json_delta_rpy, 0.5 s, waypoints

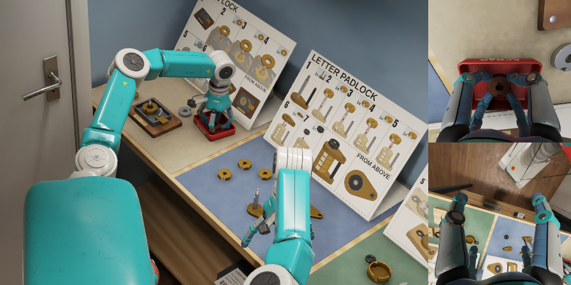R 419 -21 1090, 0 0 -100, 0 100 0, 126, tips 0 -73 123, 72 0 123, 0 72 123, -72 0 123. L 440 644 868, 0 1 -100, -89 46 1, 37, tips 0 25 122, 25 0 122, 0 -25 122, -25 0 123. Base. Camera -7 -976 2215, 20 74 -65, 98 -21 7

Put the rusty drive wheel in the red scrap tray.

{"right": {"position": {"x": -0.2, "y": -0.1, "z": 0.0}}, "left": {"position": {"x": -0.4, "y": 0.4, "z": -0.5}, "rotation": {"roll": 0.0, "pitch": 0.1, "yaw": 0.0}, "grip": 0.37, "thumb": {"thumb_x": 0.0, "thumb_y": 4.7, "thumb_z": 0.3}, "index": {"index_x": 6.0, "index_y": 0.0, "index_z": 0.1}, "middle": {"middle_x": 0.0, "middle_y": -5.1, "middle_z": 0.2}, "ring": {"ring_x": -6.0, "ring_y": 0.0, "ring_z": 0.1}}, "base": {"forward": -0.3, "left": 0.0, "turn_left": 0.0}}
